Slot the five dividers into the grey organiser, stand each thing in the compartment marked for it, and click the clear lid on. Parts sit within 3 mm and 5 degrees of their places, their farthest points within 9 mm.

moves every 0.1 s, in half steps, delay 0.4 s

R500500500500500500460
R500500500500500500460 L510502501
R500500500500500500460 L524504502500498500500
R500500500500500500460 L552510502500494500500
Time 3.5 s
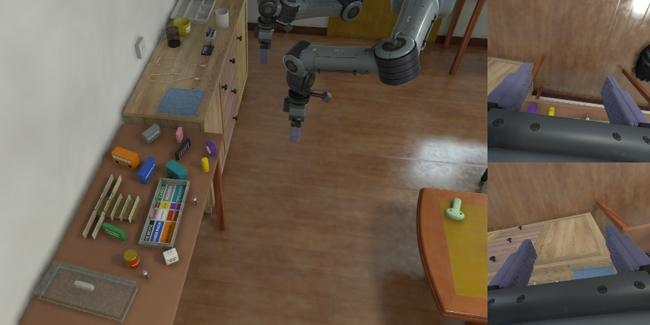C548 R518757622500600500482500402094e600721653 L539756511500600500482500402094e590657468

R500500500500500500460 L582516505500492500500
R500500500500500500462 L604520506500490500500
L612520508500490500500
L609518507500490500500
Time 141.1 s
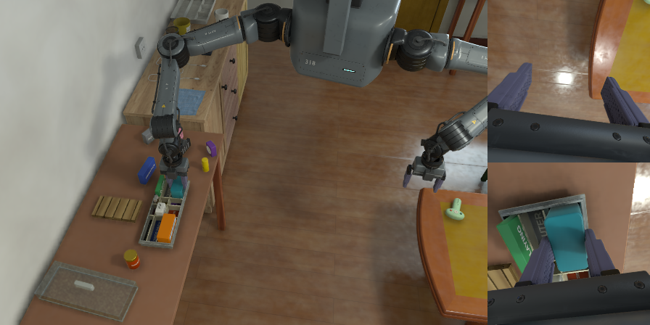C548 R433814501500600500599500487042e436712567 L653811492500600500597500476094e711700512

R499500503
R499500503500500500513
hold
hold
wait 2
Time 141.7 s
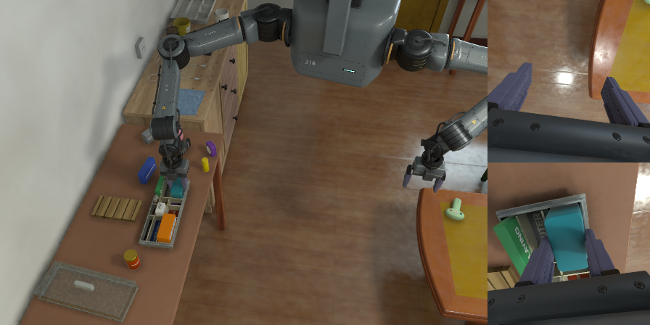C548 R433815501500600500599500486042e436713566 L653811492500600500597500476094e711700512

hold
hold
R500494500
R500484500
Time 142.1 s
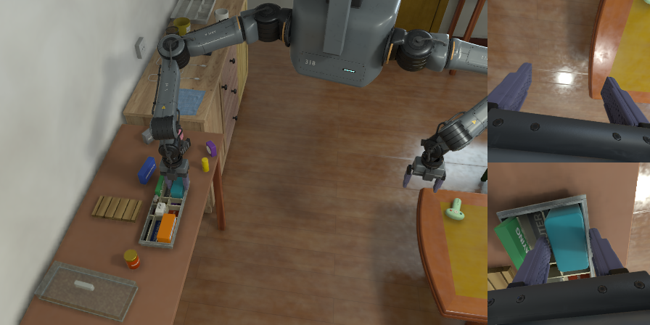C548 R433815501500600500599500486055e436713567 L653811492500600500597500476094e711700512

R500462500
R499444505500500500484
R496448540
R493462579500502500500e483472582
R489480607
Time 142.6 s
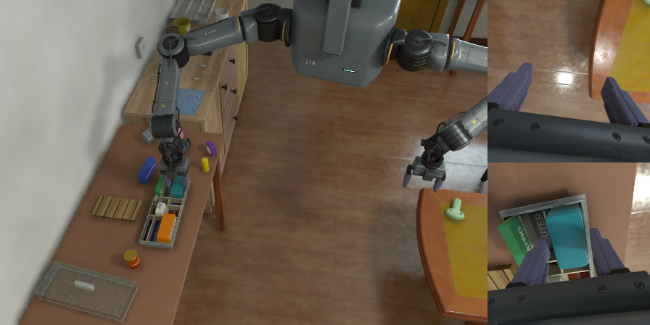C548 R433812501500600500599500486055e436712567 L653811492500600500597500476094e711700512

R489494618502502499500
R490500620502504499500
R489500618
R489502618500502500500
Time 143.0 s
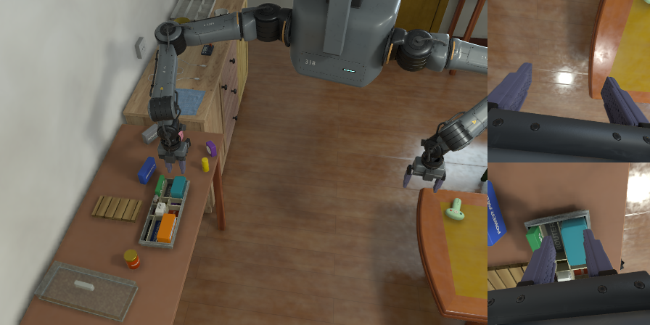C548 R432802513500600499599500485039e433707578 L653811492500600500597500476094e711700512

R488500621500502500500
R490500620
R489502616500502500500e538482596
R490516601e537488578
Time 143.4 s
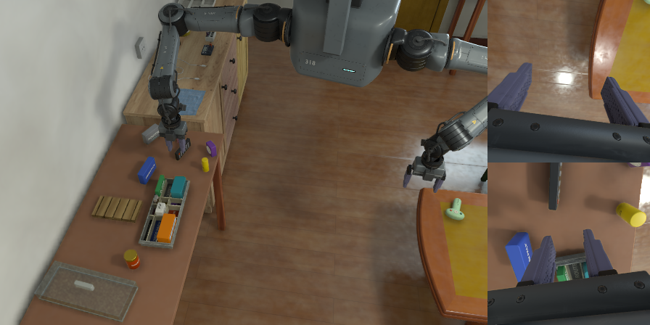C548 R429802539500600500599500483039e434704603 L653811492500600500597500476094e711700512

R492528581500502500500
R495528547
R497524518
R499514503
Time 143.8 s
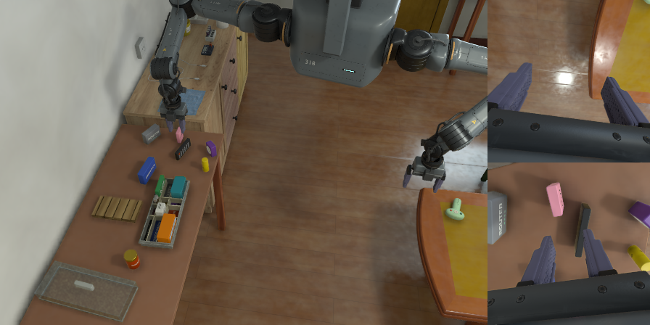C548 R427803565500600500598500482039e442699626 L653811492500600500597500476094e711700512

hold
R500500500
hold
hold
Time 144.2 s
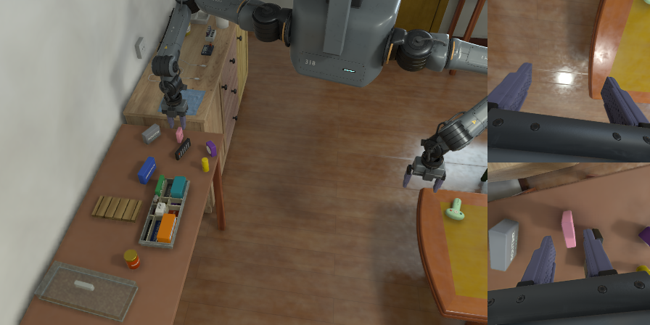C548 R426808574500600500598500481039e445697633 L653811492500600500597500476094e711700512

hold
R501510497
R501520497499502498500
R501524497
R500524500500500500472
R501518502
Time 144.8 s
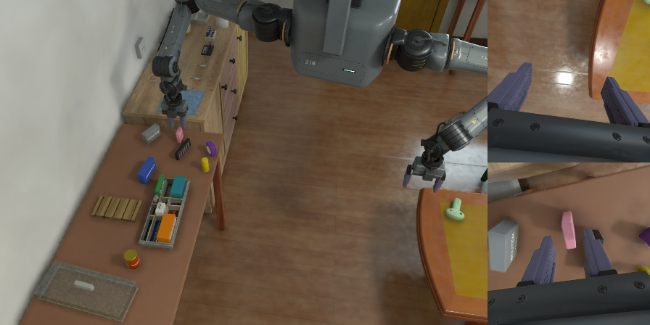C548 R426808574500600500598500481039e445698633 L653811492500600500597500476094e711700512

R500510500
hold
R500502500
hold
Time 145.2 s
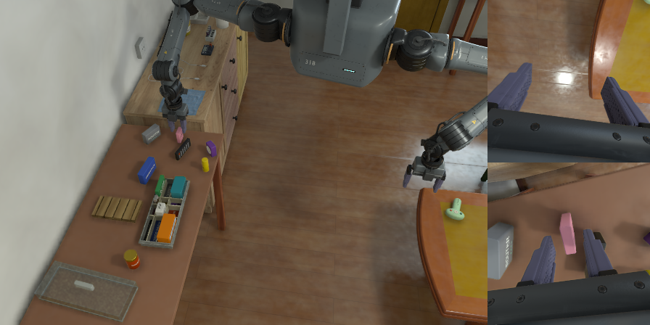C548 R426813574500600500598500481039e444698630 L653811492500600500597500476094e711700512

R500500500
hold
hold
hold
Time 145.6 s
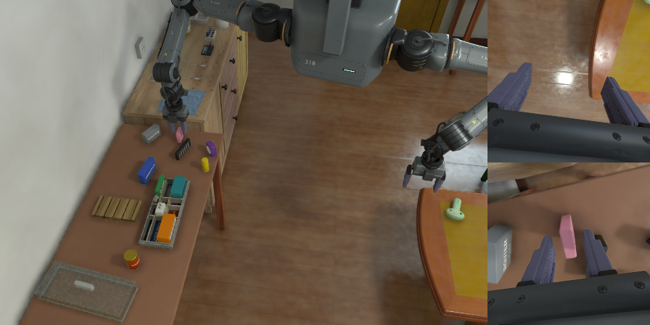C548 R426815574500600500598500481039e443699629 L653811492500600500597500476094e711700512

R500494500
R500486500500500500496
R500464500
R501442497
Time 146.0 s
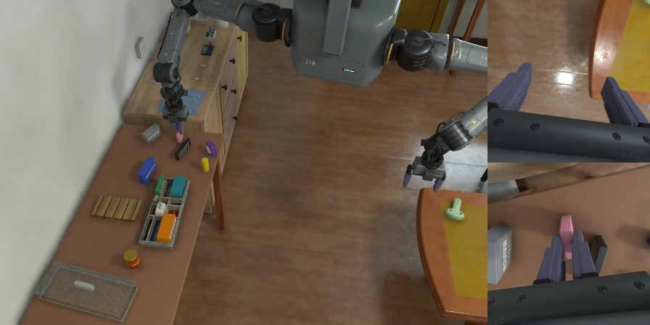C548 R426815574500600500598500481014e443699629 L653811492500600500597500476094e711700512

R497422488
R493416469e504504507
R488442433502498499500
R485474397
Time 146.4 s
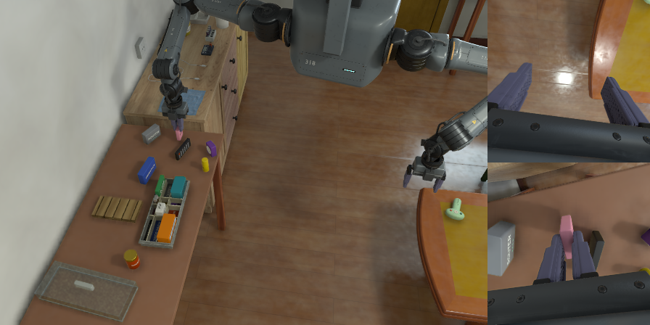C548 R426809574500600500598500481014e444698631 L653811492500600500597500476094e711700512

R484494379500498500500
R484500379500498500500
R484500382500498500500
R482500380
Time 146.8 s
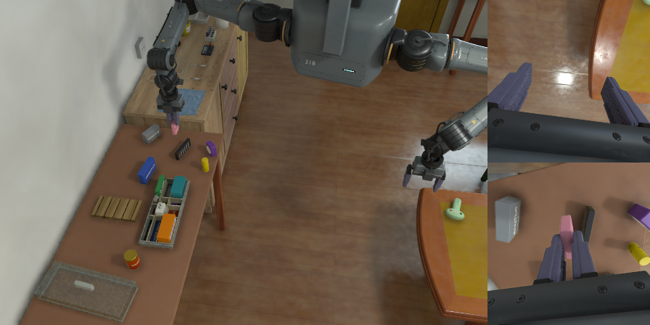C548 R425795563501600500598500482014e444698631 L653811493500600500597500476094e711700512

R482500380499498503500
R482500380e491510380
R482500380500498500500e502502378
R484500379500496500500e512492372
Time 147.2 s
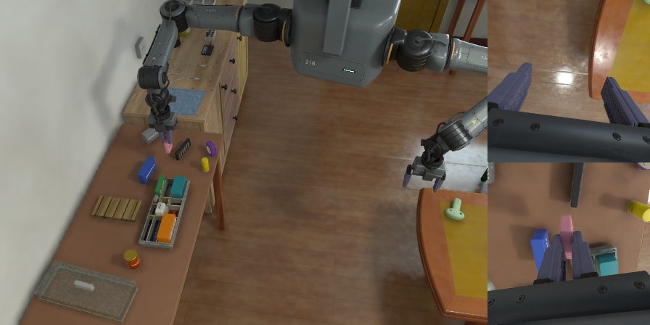C548 R421794537501600500599499483014e435702607 L653811492500600500597500476094e711700512

R485500381e524482372
R482500380e539476365
R479498387499498503500e550494365
R483502396498498501500e565506373
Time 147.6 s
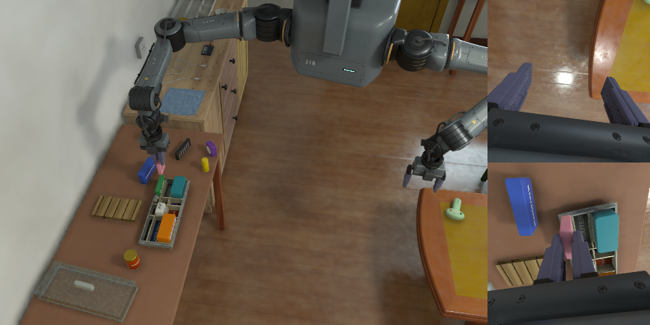C548 R417795510501600500599499485014e433705581 L653811492500600500597500476094e711700512

R492516435e553514413
R496516474e526510461
R496514498
hold
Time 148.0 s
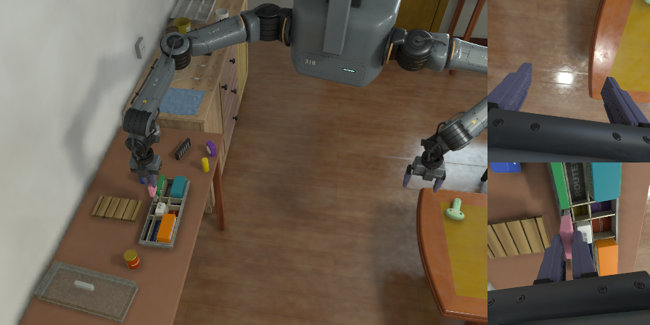C548 R413795484501600500599500487014e441702550 L652811492500600500597500476094e711700512

hold
hold
hold
R500508500
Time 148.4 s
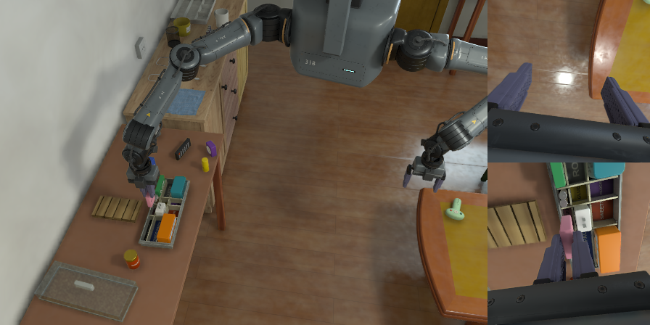C548 R412797478500600500599500486014e448704538 L653811492500600500597500476094e711700512

R501518497500498500500
R501534497
R502544499
R502544499
R499538498
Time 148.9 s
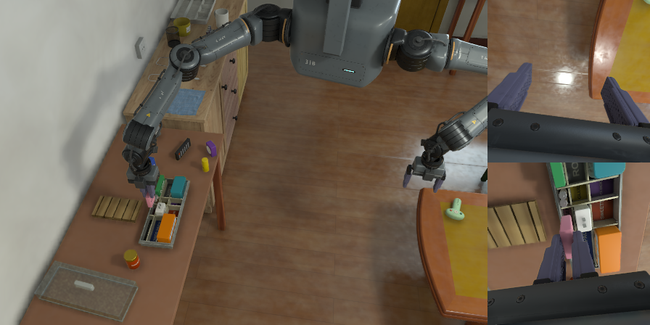C548 R412798478500600500599500486014e448705538 L653811492500600500597500476094e711700512

R500534500
R498530501
R498520501
R499512498
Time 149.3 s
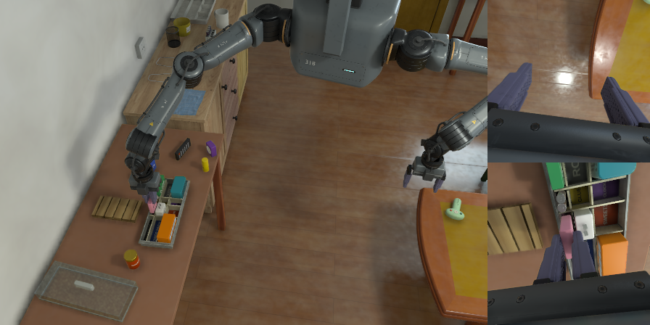C548 R412807478500600500599500487014e451710535 L653811492500600500597500476094e711700512

R499506498
hold
hold
R498500501501500502510
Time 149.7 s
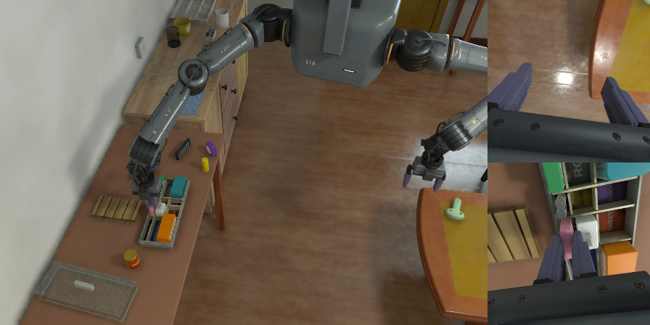C548 R412813478500600500599500487014e454715533 L653811492500600500597500476094e711700512

R500500500501500502507
R500500500
hold
hold
hold
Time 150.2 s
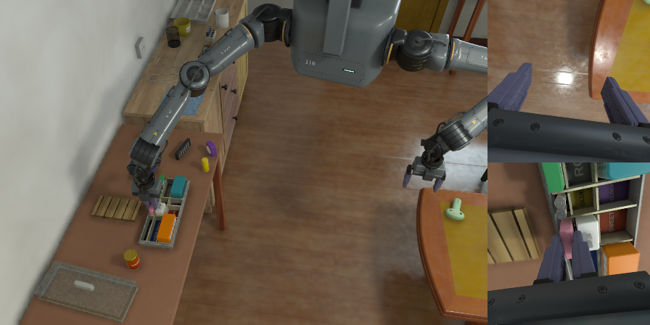C548 R412814478500600500599500487014e455716532 L653811492500600500597500476094e711700512

R500498500
R500494500
R500486500
R500470500500502500500
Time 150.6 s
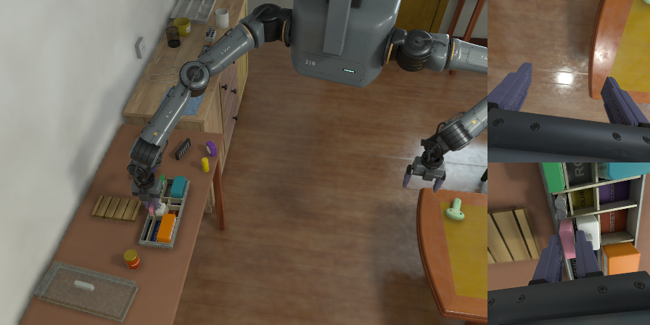C548 R412814478500600500599500487021e455716532 L653811492500600500597500476094e711700512

R503458505500508500540
R516456528500516500540
R532460553499522498540
R545474576499524498540
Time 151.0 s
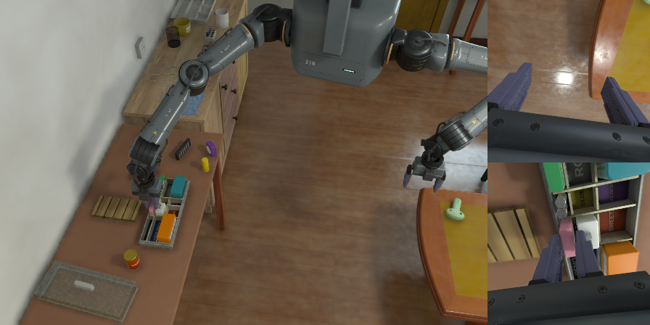C548 R412812478500600500599500487021e454715533 L653811492500600500597500476094e711700512

R556490587500526500532
R562498593502526499500e462494609
R563502595501526497500e472492602
R561502594499528498500e480494596
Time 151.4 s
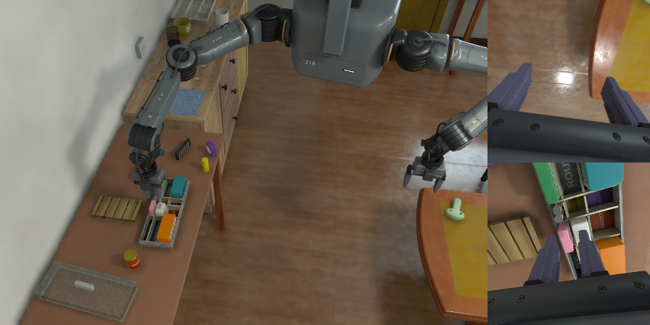C548 R416803483500600500597500477035e443707546 L653811492500600500597500476094e711700512

R561502594502528499500
R562502593502526499500
R562502593501524497500
R561502594501526497500
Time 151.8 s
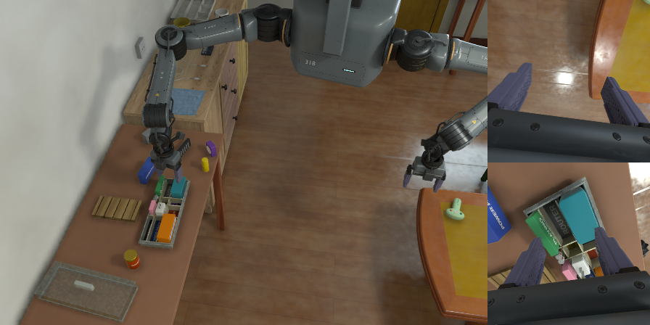C548 R428802503499600500591500458067e434705571 L653811492500600500597500476094e711700512

R560500593500526500500
R561500594500526500500
R560502593501526497500
R550516577501524497500
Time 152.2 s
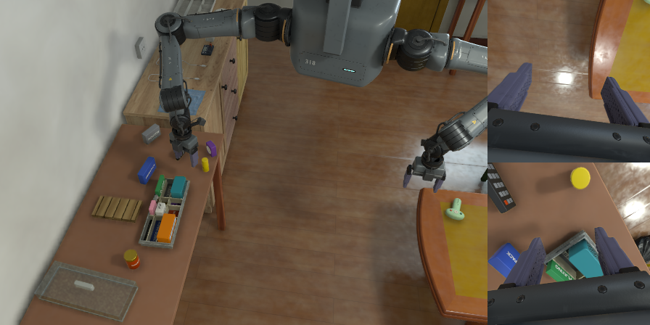C548 R442802524500600500580500440067e433705591 L653811492500600500597500476094e711700511

R539530558500520500500
R522530533500512500500
R508522514
R498512501
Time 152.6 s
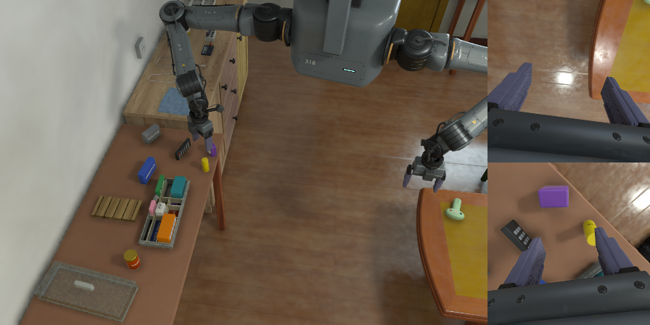C548 R455802545500600500566500425067e435703608 L653811492500600500597500476094e711700512

hold
hold
hold
hold
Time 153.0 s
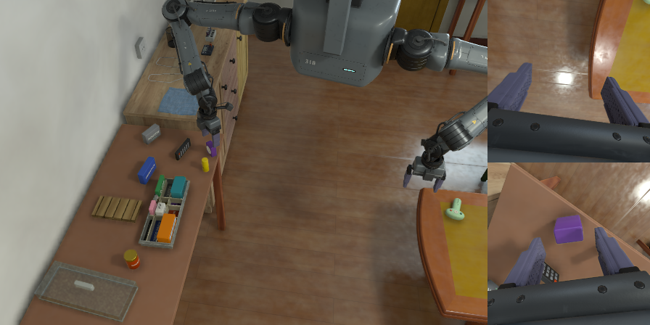C548 R461808553500600500558500419067e436703613 L653811492500600500597500476094e711700512

R500506500500502500500
R500514500500504500500
R500522500502506499500
R499528498500506500500
R499524498
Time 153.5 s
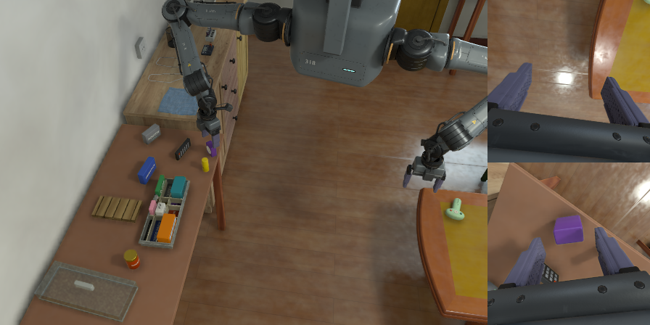C548 R461808553500600500558500419067e436703613 L653811492500600500597500476094e711700512

R501518502500500500471
R500512500
R500506500
R500502500
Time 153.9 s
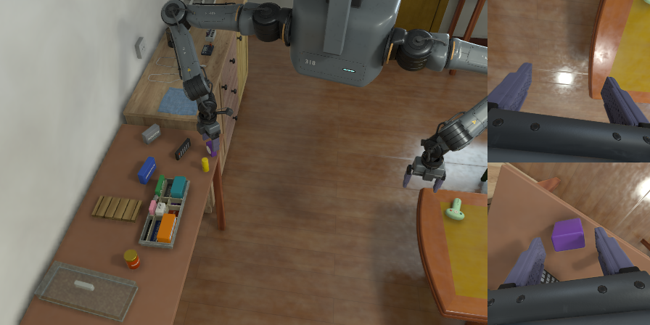C548 R461814553500600500555500416067e436705611 L653811492500600500597500476094e711700512

hold
hold
hold
hold
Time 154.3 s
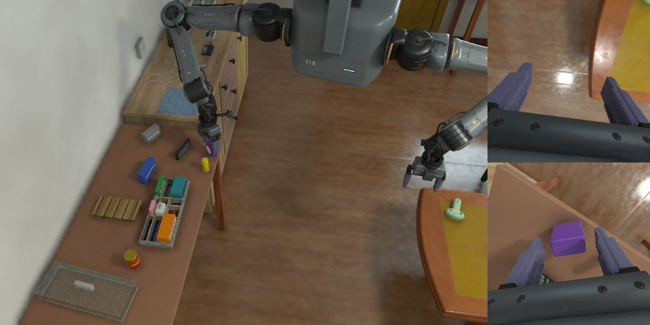C548 R461816553500600500555500416066e435705609 L653811492500600500597500476094e711700512

hold
R500496500
R500488500
R500470500
R500452500500498500500
R497430495500490500500
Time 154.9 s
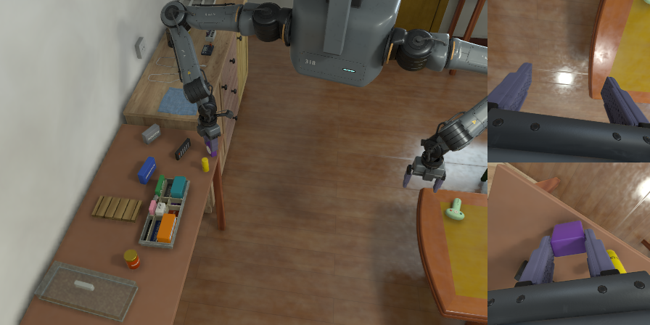C548 R461816553500600500555500417042e435705609 L653811492500600500597500476094e711700512

R494418485500482500500
R480436454500474500500
R465464421500470500500
R457484400500468500500
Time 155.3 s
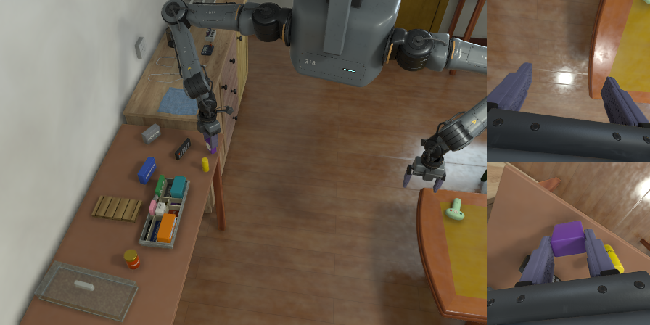C548 R461810553500600500556500417042e436704612 L653811492500600500597500476094e711700512

R456494398500466500500e483508405
R456500398500466500500e489502407
R453500398499466503500
R456500398498466501500
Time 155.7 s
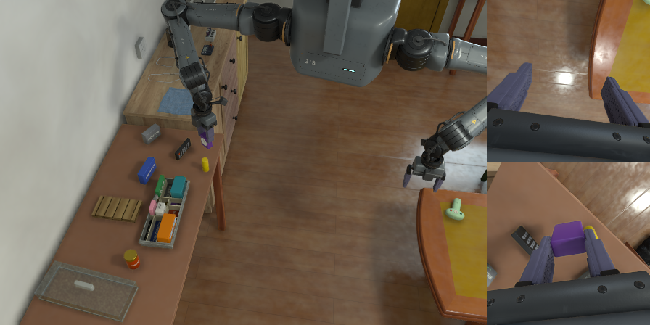C548 R456796543500600500570500428042e435702609 L653811492500600500597500476094e711700512

R455500397500466500500
R453500398500466500500
R456500398498468501500e518490405
R460502405498470501500e524474402
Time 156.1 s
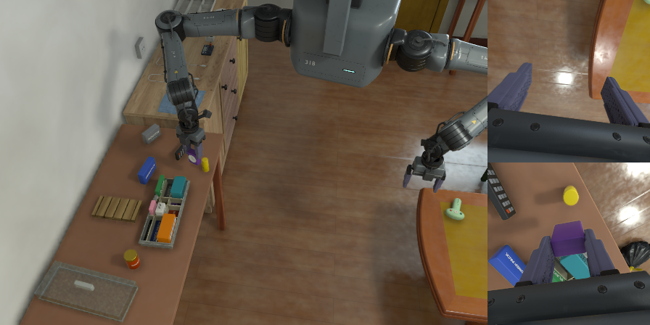C548 R446796521500600500586500449042e432704588 L653811492500600500597500476094e711700512

R462504416499472503500e530474410
R474510448499482503500e522492443
R489516481498492501500e508502479
R497514499
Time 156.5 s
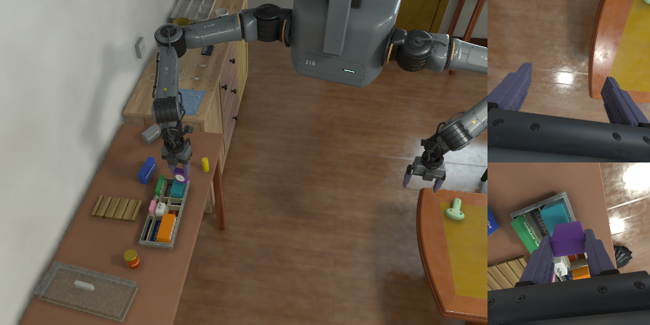C548 R436796498501600500596499473042e435704567 L653811492500600500597500476094e711700512

R499504503500500500500
R500500500
hold
hold
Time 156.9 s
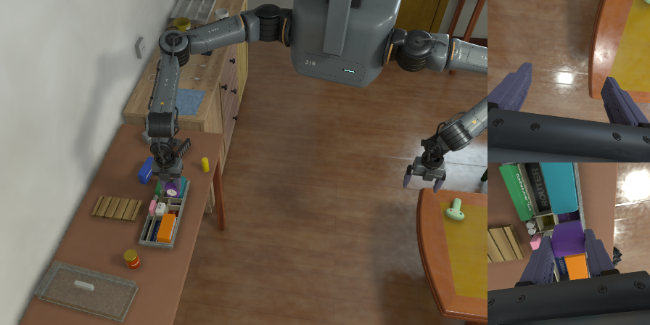C548 R431798486500600500599500487042e439701553 L653811492500600500597500476094e711700512

hold
R500508500
R500518500
R500534500
R500544500500502500500
